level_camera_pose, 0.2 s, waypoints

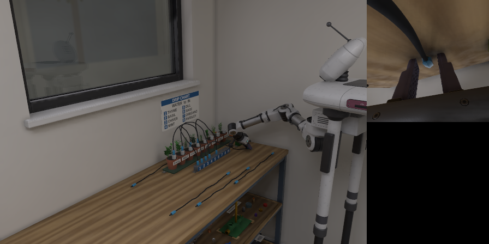R 430 784 1983, 56 74 38, -55 -1 84, 29. Base. Camera 1660, -1 28 96, 100 3 0
R607696746556574538445499584029 B500500500

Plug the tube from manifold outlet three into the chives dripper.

R607696746556574538445499584000
